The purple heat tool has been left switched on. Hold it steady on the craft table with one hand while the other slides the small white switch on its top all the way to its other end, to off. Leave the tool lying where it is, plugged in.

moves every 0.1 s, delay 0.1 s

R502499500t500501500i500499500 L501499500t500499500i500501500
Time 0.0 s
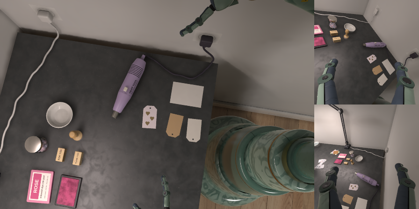C579 R510627318411544491490501600083t500451596i500549597e607627306 L493675228457554572567465566083t500550596i500451597e569625188

R500505498499501500500t500509500i500488500 L499501507499502501500t500490500i500512500
R497515495498502500500t500512500 L497504519498505503500t500488500
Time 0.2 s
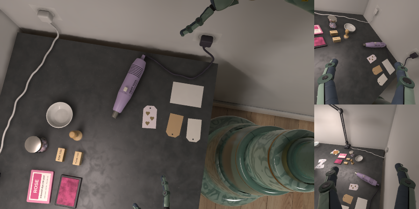C579 R510628318411544491491502600083t500453597i500546597e607627305 L493675229457554572567466565083t500547597i500453597e568625188

R494527492496504500500t500511500i500489500 L493509532498509505500t500489500i500511500
R492536489494505499500t500505500i500499500 L490513542497512507500t500492499i500510499
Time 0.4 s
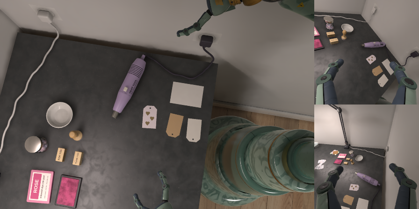C579 R508634316411544492493505600065t500461597i500537597e606628303 L492677235460554574572469562066t500538597i500462597e565627190

R491542488494505499500t500511501i500482500 L489516547496514508500t500493500i500511500
R491545489494505499500t500499500i500497500 L489518548496514508500i500511500
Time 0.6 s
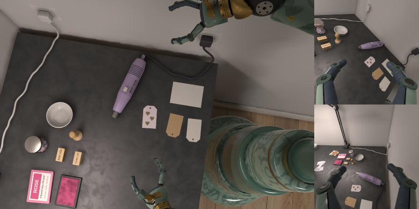C579 R506643314411545493497509600060t500464597i500536598e605630299 L489680246464554576580475555056t500534596i500468597e559630195

R491546489494505499500t500499499i500499499e489502483 L490519547496513507500t500495500i500512500
R492547489494505499500t500499499i500498499e486500484 L490521546496513507500t500494500i500511500
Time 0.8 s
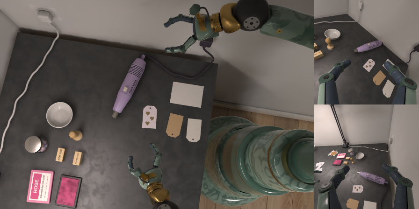C579 R504653312411545494501514599055t500465597i500531598e603630296 L487685256469554578586481547047t500531597i500474597e553633201

R493541490495504500500t500501499i500504499 L492519539497511506500t500493500i500505500
R495531493496503500500t500501500 L494514528498508505500t500492500i500505500
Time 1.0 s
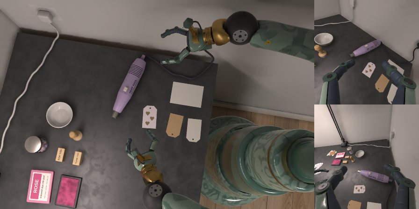C579 R502662309411545495504518598054t500465596i500530597e599630293 L485689265473555579591486540037t500527597i500479597e547635209

R498518496498502500500i500504500 L498508516498505503500t500492500
L500503506t500495499i500510498
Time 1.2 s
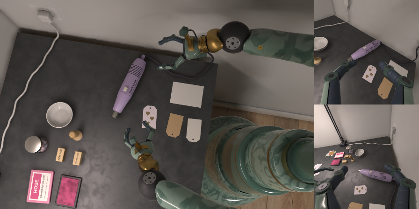C579 R501666309411545496505520598057t500466596i500533597e598629293 L484691268475555580592489537033t500524597i500480597e545635211

L501500501500500500500t500483494i500527488
Lt500494499i500508498
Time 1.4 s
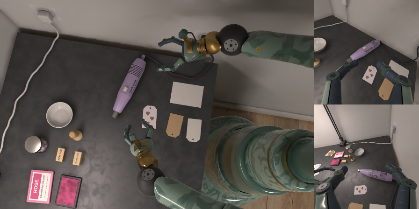C579 R501667308411545496506520598058t500465597i500534597e597629293 L484692269475555580593490536024t500520596i500485596e544635212

Lt500500501i500493502
hold
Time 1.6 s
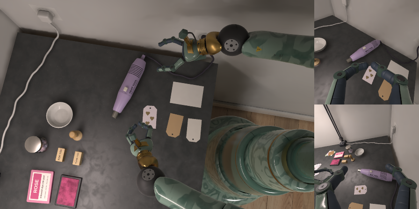C579 R501667308411545496506520598058t500465597i500534597e597629293 L484692269475555580593489536005t500512594i500497592e544635213

L502498499
R503498500
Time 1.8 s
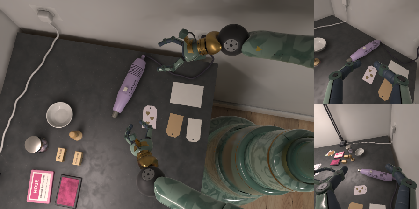C579 R501667308411545496506520598058t500465597i500534597e597629293 L484691269475555580593489536022t500517596i500484597e544635212

hold
hold
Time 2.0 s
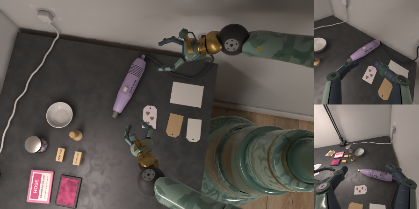C579 R501667309411545496506520598058t500465597i500534597e598629293 L484691269475555580593489536024t500518596i500483597e544635212

R502499499
hold
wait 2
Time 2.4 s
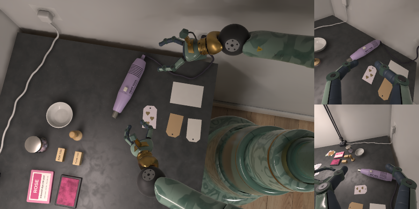C579 R501667308411545496506520598058t500465597i500534597e598629293 L484691269475555580593489536024t500518596i500483597e544635212

R502498500 L502498500
Re501505499 Le501504497
hold
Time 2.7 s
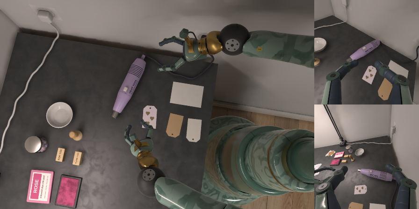C579 R501667308411545496506520598058t500465597i500534597e598630293 L484691269475555580593489536024t500518596i500483597e545636212

Re501509498 Le501507495
R501498499e501510499 Le501508494
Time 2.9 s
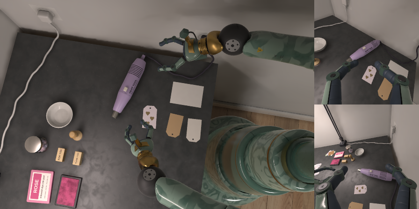C579 R501667308411545496506520598058t500465597i500534597e598631293 L484691269475555580593489536024t500518596i500483597e545636211

Re502512499 Le502510494
Re501512499 Le502510494
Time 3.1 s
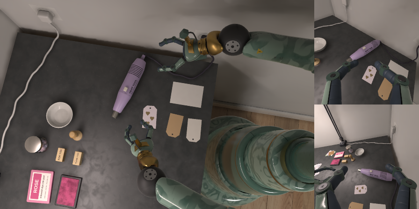C579 R501667308411545496506520598058t500465597i500534597e599634292 L484691269475555580593489536024t500518596i500483597e545639209

Re501514498 Le502511493
Re501515498 Le501512492
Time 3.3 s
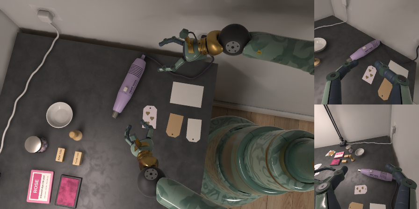C579 R501667308411545496506520598058t500465597i500534597e599637292 L484691269475555580593489536024t500518596i500483597e546641208

Re501516499 Le501513492
R501498500e501517499 L501498499e501514493
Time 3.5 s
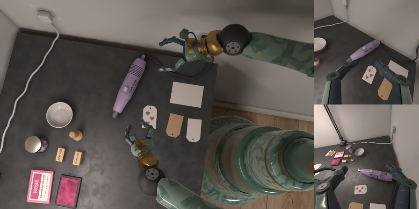C579 R501667308411545496506520598058t500465597i500534597e600641291 L484691269475555580593489536024t500518596i500483597e546644206

Re500518499 Le501515493
Re500519499 L501498500e501516493
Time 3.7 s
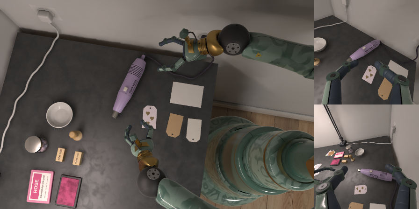C579 R501667308411545496506520598058t500465597i500534597e600644291 L484691269475555580593489536024t500518596i500483597e547647204

Re499519500 Le500516492
Re499520500 Le500517493
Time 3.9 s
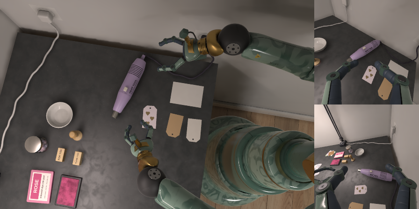C579 R501667308411545496506520598058t500465597i500534597e600647291 L484691269475555580593489536024t500518596i500483597e547649204

Re498520500 Le500518493
Re497520501 Le499518494
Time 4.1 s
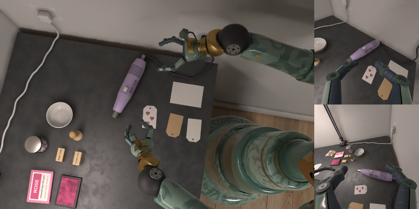C579 R501667308411545496506520598058t500465597i500534597e600653291 L484691269475555580593489536024t500518596i500483597e547654201

Re497519501 Le499518494
Re496519502 Le499518495
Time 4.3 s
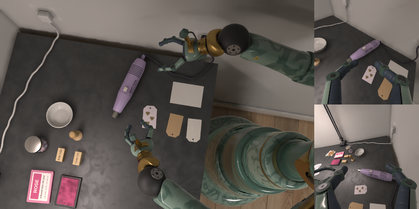C579 R501667308411545496506520598058t500465597i500534597e599655291 L484691269475555580593489536024t500518596i500483597e547656200

Re496519502 Le498518495
Re495519502 Le497518496
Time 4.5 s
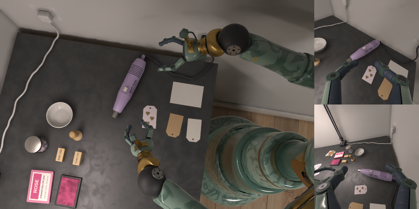C579 R501667308411545496506520598058t500465597i500534597e598661292 L484691269475555580593489536024t500518596i500483597e547662199

Re495518502 Le497518496
Re494518503 Le497518496
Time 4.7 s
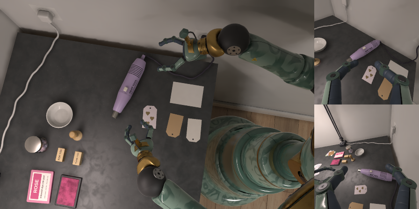C579 R501667308411545496506520598058t500465597i500534597e598663292 L484691269475555580593489536024t500518596i500483597e546664198

Re494518503 Le496518497
Re493517503 Le496518497
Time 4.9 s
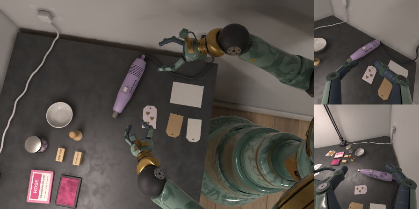C579 R501667308411545496506520598058t500465597i500534597e596669293 L484691269475555580593489536024t500518596i500483597e545670197

Re493517504 Le495518497
Re492517504 Le494519498
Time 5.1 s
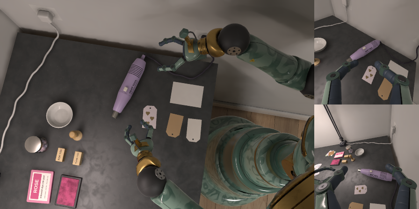C579 R501667308411545496506520598058t500465597i500534597e595673293 L484691269475555580593489536024t500518596i500483597e545674196

Re491517504 Le494519498
Re491516504 Le493519498
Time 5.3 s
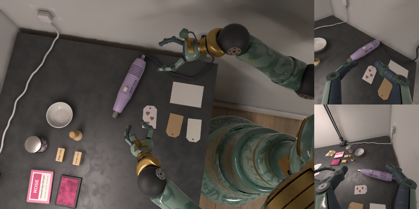C579 R501667308411545496506520598058t500465597i500534597e594675294 L484691269475555580593489536024t500518596i500483597e544676196

Re491516505 Le493518498
Re491515505 Le492518499
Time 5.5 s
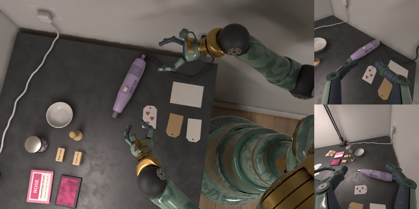C579 R501667308411545496506520598058t500465597i500534597e591680295 L484691269475555580593489536024t500518596i500483597e542682195

Re490515504 Le492518499
Re490514504 Le491518499
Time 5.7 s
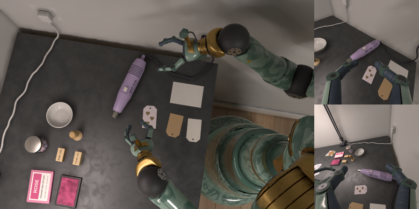C579 R501666308411545496506520598058t500465597i500534597e589683296 L484691269475555580593489536024t500518596i500483597e540685195

Re490514505 Le490517499
R502499500e489513505 Le490517499
